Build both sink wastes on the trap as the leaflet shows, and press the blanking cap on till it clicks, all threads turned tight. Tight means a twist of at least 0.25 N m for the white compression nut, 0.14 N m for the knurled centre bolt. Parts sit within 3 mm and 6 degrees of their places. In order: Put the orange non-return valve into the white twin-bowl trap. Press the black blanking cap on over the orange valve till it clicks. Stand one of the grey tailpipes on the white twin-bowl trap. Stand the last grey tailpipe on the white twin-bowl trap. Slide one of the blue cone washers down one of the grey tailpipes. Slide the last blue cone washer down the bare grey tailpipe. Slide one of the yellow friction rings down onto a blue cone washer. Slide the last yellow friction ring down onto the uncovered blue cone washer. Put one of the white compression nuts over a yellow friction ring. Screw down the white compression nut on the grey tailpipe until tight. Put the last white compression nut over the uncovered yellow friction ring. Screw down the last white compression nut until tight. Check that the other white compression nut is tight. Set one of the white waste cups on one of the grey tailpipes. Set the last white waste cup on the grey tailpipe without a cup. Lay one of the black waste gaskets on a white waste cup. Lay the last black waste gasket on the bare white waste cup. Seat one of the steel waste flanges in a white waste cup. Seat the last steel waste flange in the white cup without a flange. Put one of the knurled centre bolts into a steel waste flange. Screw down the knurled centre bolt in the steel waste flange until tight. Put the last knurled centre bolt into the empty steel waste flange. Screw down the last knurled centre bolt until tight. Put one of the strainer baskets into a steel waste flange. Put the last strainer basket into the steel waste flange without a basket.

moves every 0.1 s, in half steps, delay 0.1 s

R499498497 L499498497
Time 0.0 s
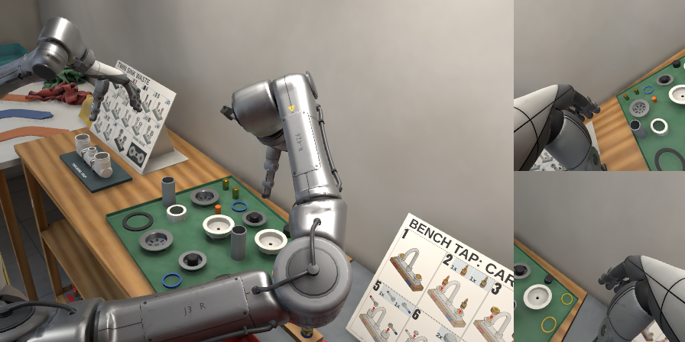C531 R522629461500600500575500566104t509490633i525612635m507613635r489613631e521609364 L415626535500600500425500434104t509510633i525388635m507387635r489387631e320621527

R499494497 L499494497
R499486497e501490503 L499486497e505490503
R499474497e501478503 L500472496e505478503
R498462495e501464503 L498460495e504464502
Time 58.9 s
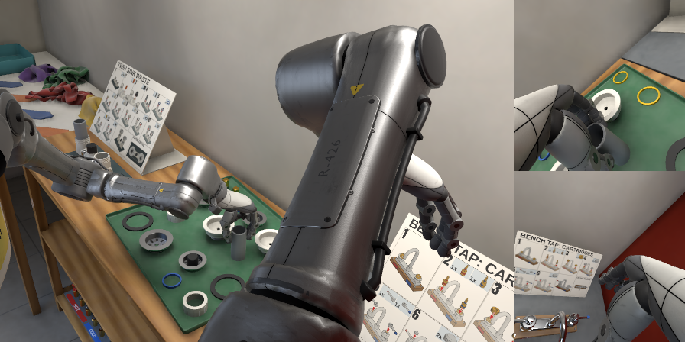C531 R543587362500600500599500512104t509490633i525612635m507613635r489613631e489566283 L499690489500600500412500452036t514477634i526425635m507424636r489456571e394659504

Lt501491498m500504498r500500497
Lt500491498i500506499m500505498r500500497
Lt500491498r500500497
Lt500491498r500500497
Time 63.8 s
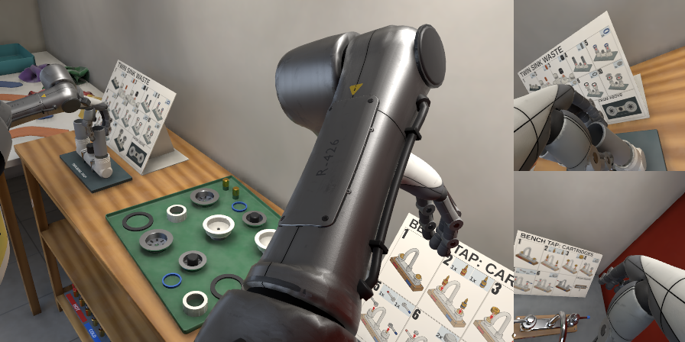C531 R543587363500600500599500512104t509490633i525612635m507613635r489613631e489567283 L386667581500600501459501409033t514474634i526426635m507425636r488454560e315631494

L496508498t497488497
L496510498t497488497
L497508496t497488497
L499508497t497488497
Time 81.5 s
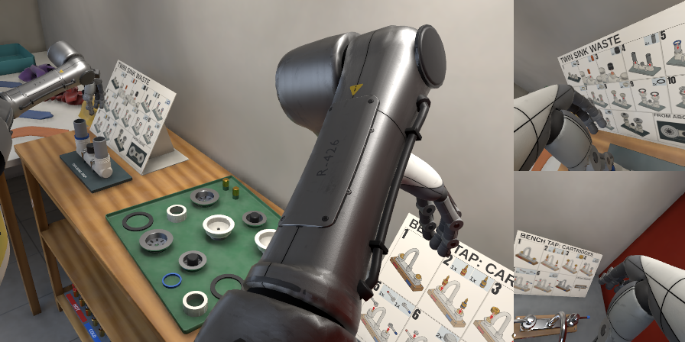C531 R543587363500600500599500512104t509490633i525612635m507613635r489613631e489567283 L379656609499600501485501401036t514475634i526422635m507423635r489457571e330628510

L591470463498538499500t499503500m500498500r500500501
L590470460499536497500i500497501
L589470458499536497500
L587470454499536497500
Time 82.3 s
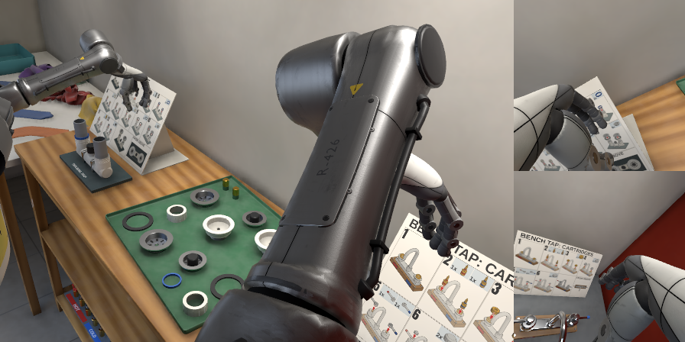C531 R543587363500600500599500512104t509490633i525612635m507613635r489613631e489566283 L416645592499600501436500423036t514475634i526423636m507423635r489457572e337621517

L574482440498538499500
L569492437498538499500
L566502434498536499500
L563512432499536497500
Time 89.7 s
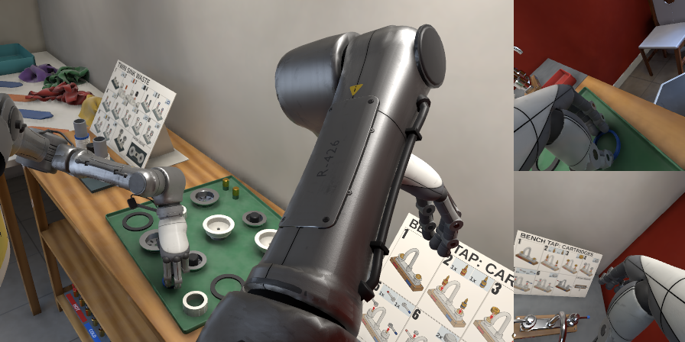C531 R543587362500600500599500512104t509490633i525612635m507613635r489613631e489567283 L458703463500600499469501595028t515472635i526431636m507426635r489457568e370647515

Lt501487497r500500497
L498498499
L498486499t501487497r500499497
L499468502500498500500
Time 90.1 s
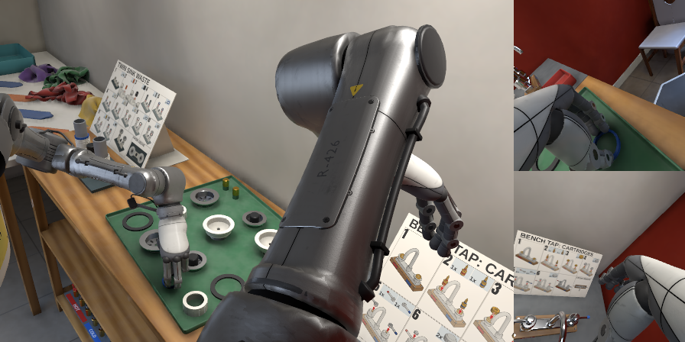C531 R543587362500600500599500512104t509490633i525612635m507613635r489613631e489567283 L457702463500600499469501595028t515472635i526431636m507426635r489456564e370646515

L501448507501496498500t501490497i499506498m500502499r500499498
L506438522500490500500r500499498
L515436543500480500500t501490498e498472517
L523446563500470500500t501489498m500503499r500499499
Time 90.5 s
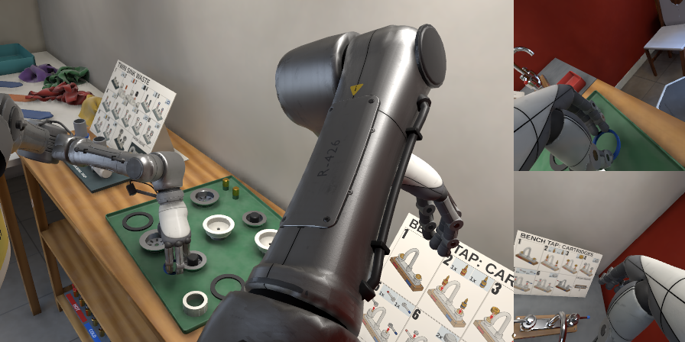C531 R543587362500600500599500512104t509490633i525612635m507613635r489613631e489567283 L459692467500600500464500593028t515472634i527431636m507425635r489455562e370642518

L525460575500466500500t501488497i498507498m500504499
L522470580500464500500t501487497r499499499
L517472585500464500500t501487497
L510472585500464500500t501487497
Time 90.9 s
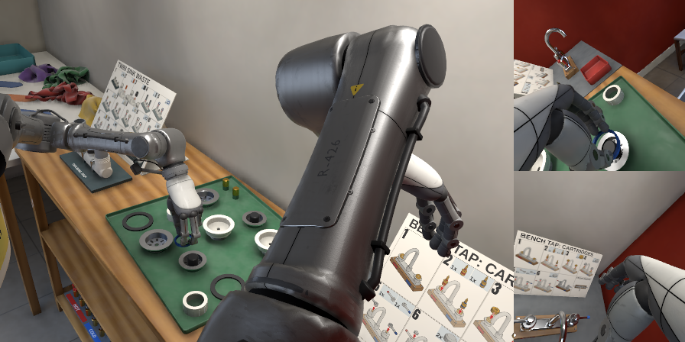C531 R543587363500600500599500512104t509490633i525612635m507613635r489613631e489567283 L464684483500600499442501581028t515472634i526430636m507425635r489454561e366636521

L506474585501464498500t501487497
L500474587503464499500e477488501
L495474588502464501500e478490499
L489472590502464501500
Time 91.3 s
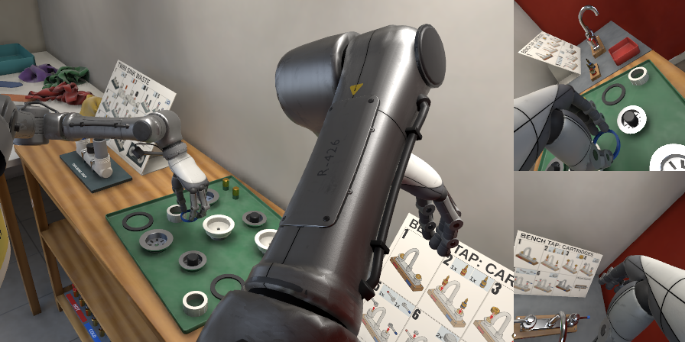C531 R543587363500600500599500512104t509490633i525612635m507613635r489613631e489567283 L465678502501600499423501564028t515472634i526430636m507425635r488454560e361632522

L483472589503464499500
L476472590503464499500
L470474588502464501500
L464474587502464501500
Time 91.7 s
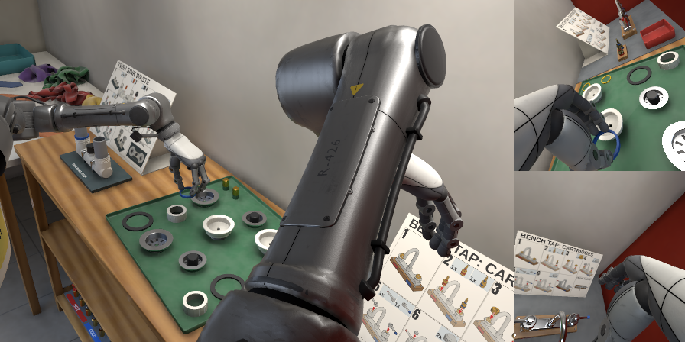C531 R543587363500600500599500512104t509490633i525612635m507613635r489613631e489567283 L462673521501600499409501541028t515472634i526430636m507425635r488454560e354629521

L457472586502464501500
L451472581500466500500
L446474578500466500500
L441474575502464501500
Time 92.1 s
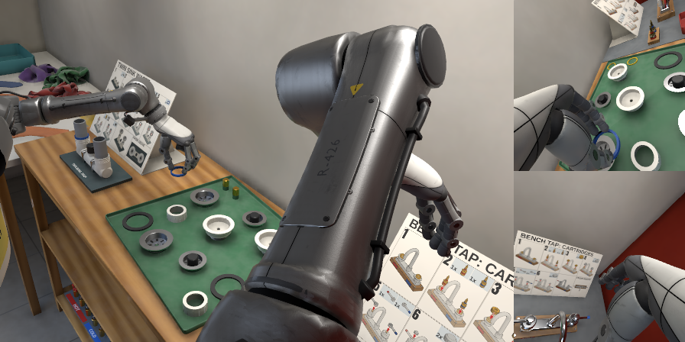C531 R543587363500600500599500512104t509490633i525612635m507613635r489613631e489567283 L453668540501600499401501517028t515472634i526430636m507425635r488454560e346626520

L436472575502464501500
L432472570502464501500
L427474567502464501500
L420478563502464501500
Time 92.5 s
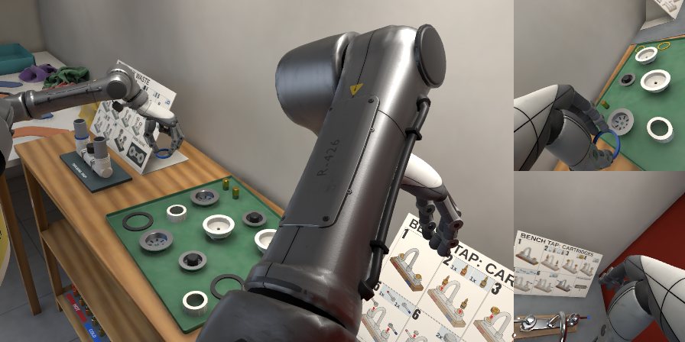C531 R543587363500600500599500512104t509490633i525612635m507613635r489613631e489567283 L439662555501600499400501490028t515472634i526430636m507425635r488454560e337624516

L415482559502464501500
L414488553502466501500
L411492549502466501500
L407496545502464501500
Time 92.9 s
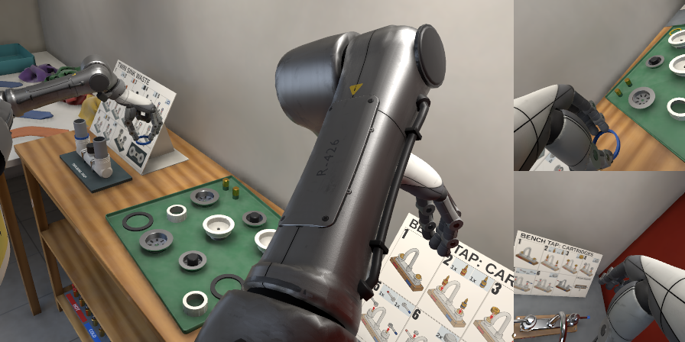C531 R543587363500600500599500512104t509490633i525612635m507613635r489613631e489567283 L422659568501600500406501465028t515472634i526430636m507425635r488454560e328623511

L404498541502464501500
L403500536499464502500
L403500531499466502500
L410502526502468501500
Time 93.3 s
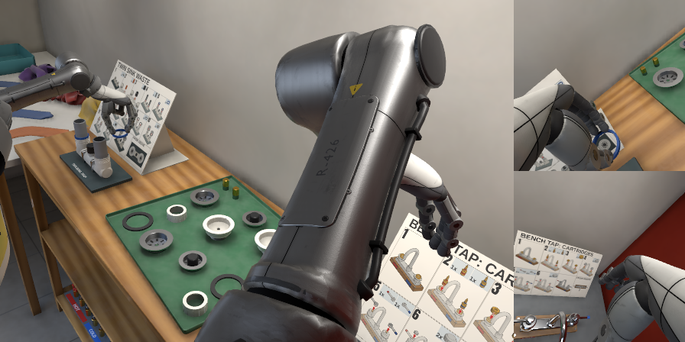C531 R543587363500600500599500512104t509490633i525612635m507613635r489613631e489567283 L402659577501600500419501442028t515472634i526430636m507425635r488454560e320624504

L423504520502474501500
L444508510502482501500
L468516505502490501500
L486516501
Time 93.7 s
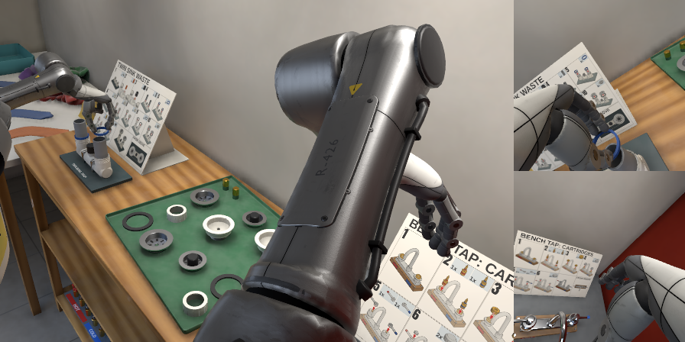C531 R543587363500600500599500512104t509490633i525612635m507613635r489613631e489567283 L388660581501600501430501429028t515472634i526430636m507425635r488454560e314626497

L496508500499498502500
hold
hold
hold
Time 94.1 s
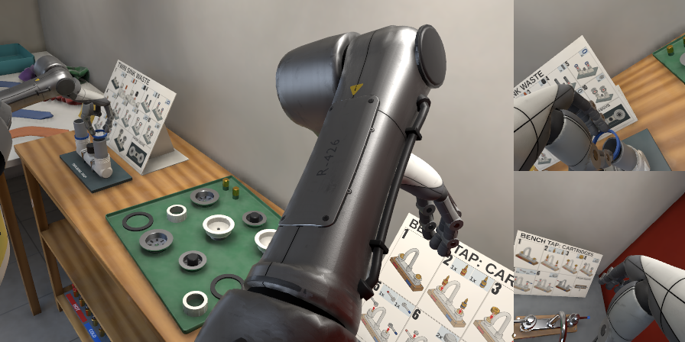C531 R543587363500600500599500512104t509490633i525612635m507613635r489613631e489567283 L387662582500600500431500428028t515472634i526430636m507425635r488454560e314627497

L498498495
L497502494
L495506493
L496506495
L497508496
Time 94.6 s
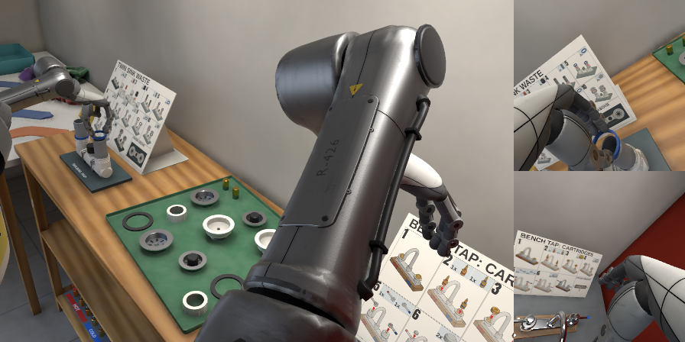C531 R543587363500600500599500512104t509490633i525612635m507613635r489613631e489567283 L386663581500600500431500428028t515472634i526430636m507425635r488454560e314627496

L499510497
L499510497
L497508496
L496508498
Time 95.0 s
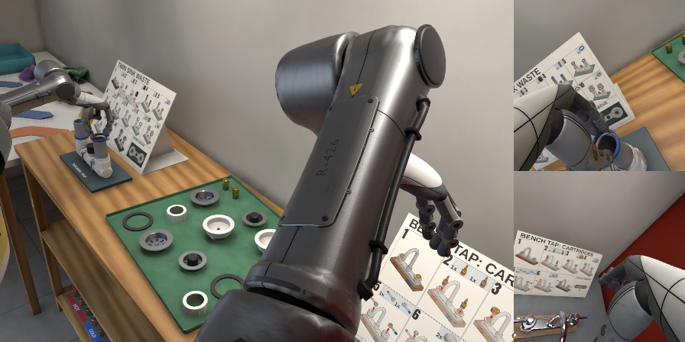C531 R543587363500600500599500512104t509490633i525612635m507613635r489613631e489567283 L387666581500600500431500428028t515472634i526430636m507425635r488454560e314628495

L496508498
L499506497
hold
hold
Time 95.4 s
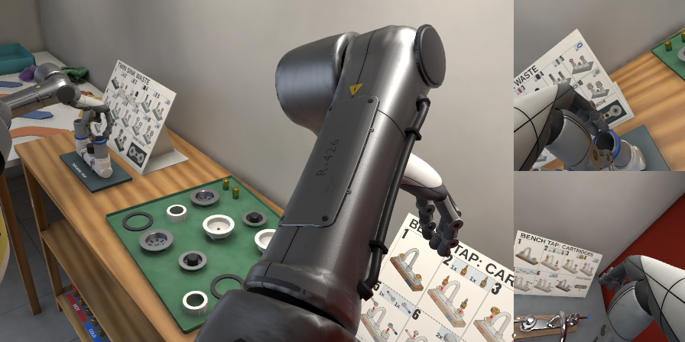C531 R543587363500600500599500512104t509490633i525612635m507613635r489613631e489567283 L386668581500600500431500428028t515472634i526430636m507425635r488454560e314629495

hold
Lt501489497i499506498m500503499r501500501
Lt500497499i499499499m500499500r501502505
Lt499506499i500490499m500494500r501502508
Lt498509500i500488500m500493500r500500507
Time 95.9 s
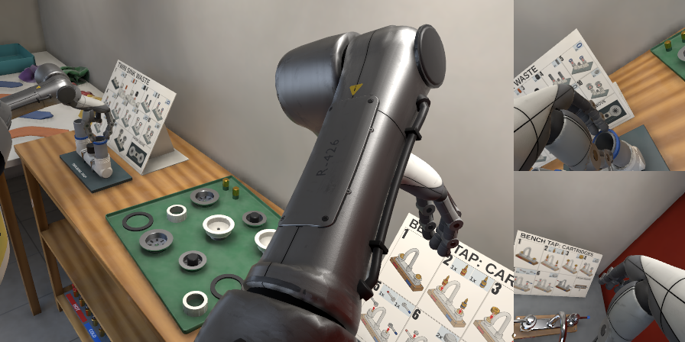C531 R543587363500600500599500512104t509490633i525612635m507613635r489613631e489567283 L386668581500600500431500428029t515471634i526429635m507424635r489455563e314629495

Lt498511500i500489500m500494500r500501506
Lt499505500i500495500r500501504
hold
hold
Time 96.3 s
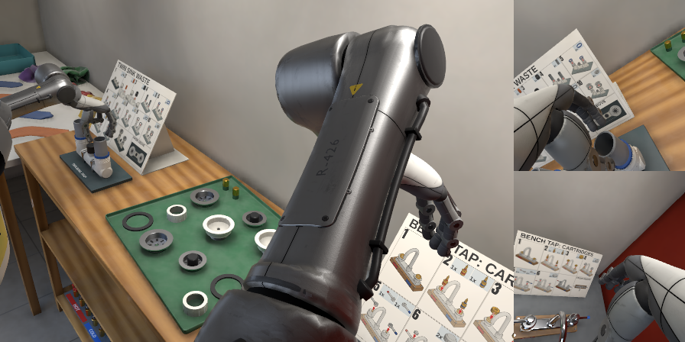C531 R543587363500600500599500512104t509490633i525612635m507613635r489613631e489567283 L386668581500600500431500428048t513481634i526417635m507417635r489456571e314629495

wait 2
L496486498
L501472498t500498500i500502500m500501500
L520464497t501495500i500505500m500505500
L541462495
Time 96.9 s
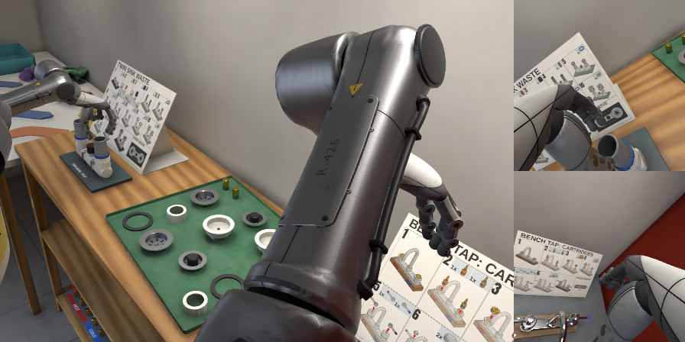C531 R543587363500600500599500512104t509490633i525612635m507613635r489613631e489567283 L387664581500600500431500428046t514480634i526418635m507418635r489456571e314628495

L567462494t500499500i499500500m499500500
L586464492501502498500t500493499i499503499m500502499r500500499
L597466489t500501500i500501500m500501500r499500500
L602468485500502500500t500498500
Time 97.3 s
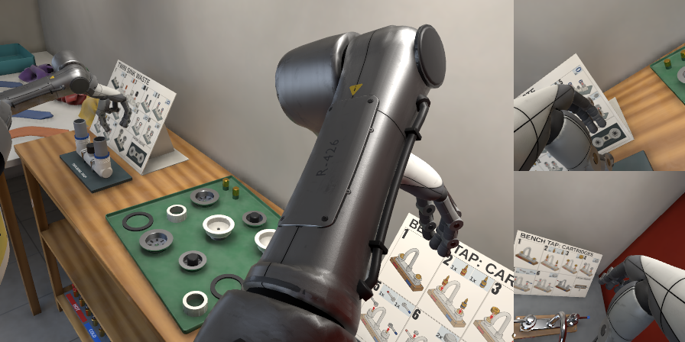C531 R543587363500600500599500512104t509490633i525612635m507613635r489613631e489567283 L402657580501600500430501428036t515474633i525422635m507421635r489456571e320626502

L603470479t500490498i500505499m500505499r500500498
L602472476t500500501i500499500m500500501r501500500
L602474472501502498500t500494499i500503500m500504499r501500499
L602478467t499506501i500498501m500498501r500500501
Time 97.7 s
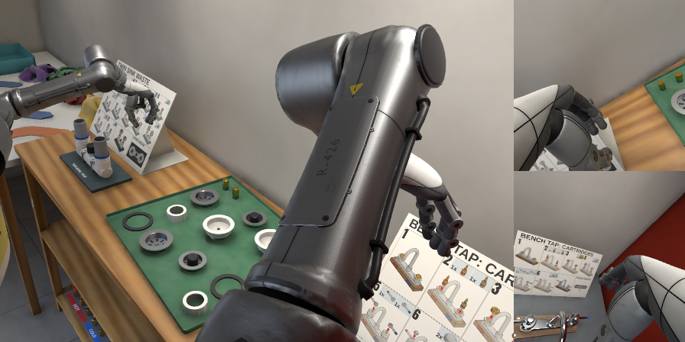C531 R543587363500600500599500512104t509490633i525612635m507613635r489613631e489567283 L424652576500600500430500429031t515471633i525424635m507424635r489456570e332625513

L601488462
L600498459500502500500
L597508455500504500500r500500501
L595516452501504498500
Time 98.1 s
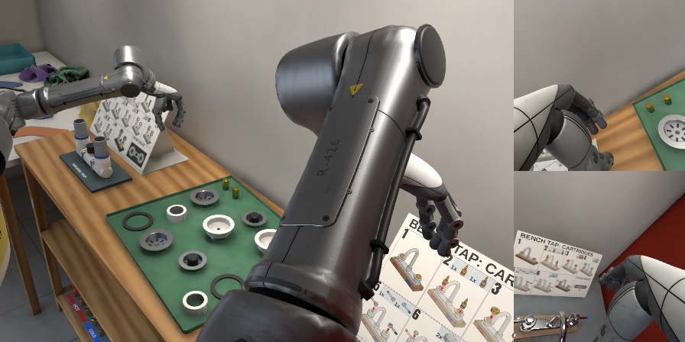C531 R543587363500600500599500512104t509490633i525612635m507613635r489613631e489567283 L446651568500600500429500430035t514475634i525424635m507423635r489456571e345624520

L591522447
L588526443501502498500
L587528441499504497500
L585528437499504497500
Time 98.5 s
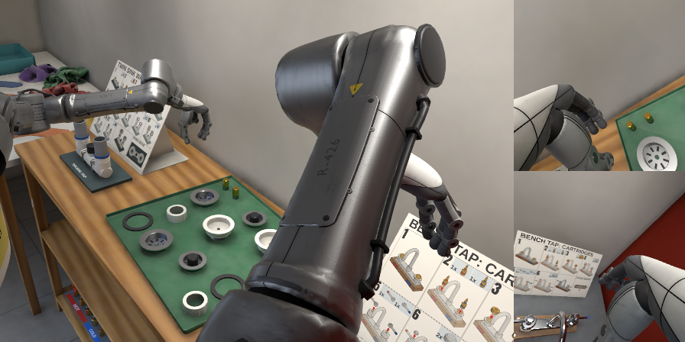C531 R543587363500600500599500512104t509490633i525612635m507613635r489613631e489566283 L466656558500600501428500431036t514475634i525423635m507423635r489456572e360626525

L581528435
L579528431501504498500
L577528426
L574528424498504499500
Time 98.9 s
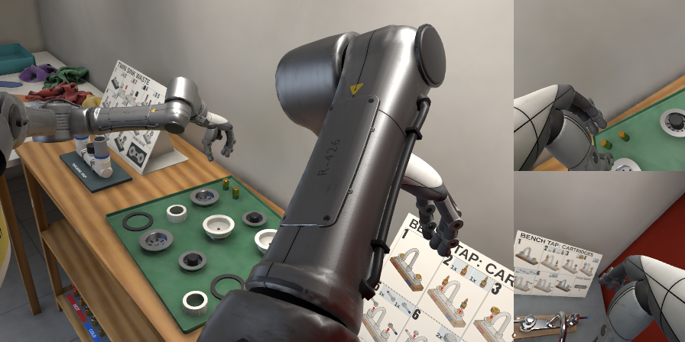C531 R543587363500600500599500512104t509490633i525612635m507613635r489613631e489566283 L484663544500600501426501433036t514475634i525423635m507423635r489456572e375631525

L573528421498504499500
L568528421499504497500
L564528416501504498500
L561528413500504500500
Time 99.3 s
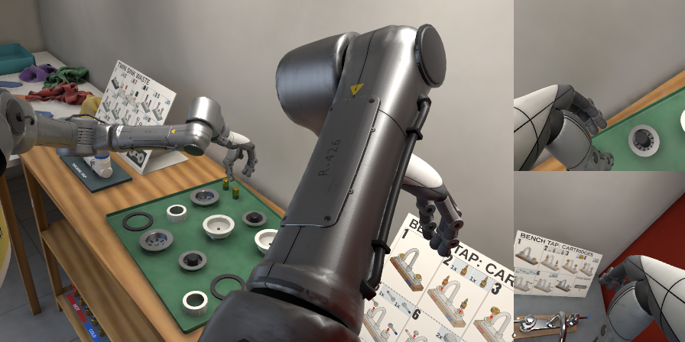C531 R543587363500600500599500512104t509490633i525612635m507613635r489613631e489566283 L499669528500600501424501435036t514475634i525423635m507423635r489456572e391639521

L559528409498504499500
L556528410499504497500
L550528409501504498500
L547528405500506500500
